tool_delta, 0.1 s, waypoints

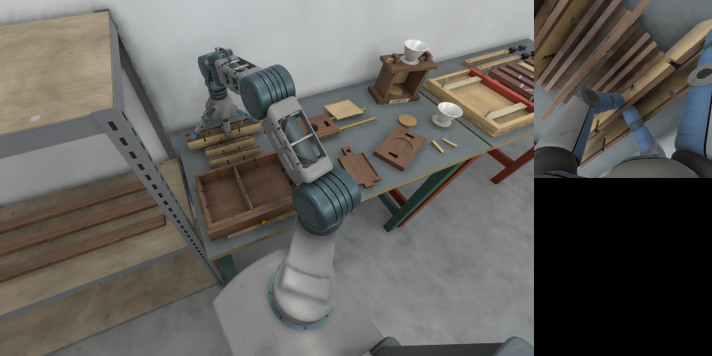R -161 638 688, 0 100 0, -39 -1 92, 5, tips 0 -12 157, 124 0 138, 0 12 157, -124 0 138. Base. Head -30 54. Camera 1548, 0 81 59, 100 0 0

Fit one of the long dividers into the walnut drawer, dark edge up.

R500500500500500501495t500504500i500500500m500495500r500500500 B500500500
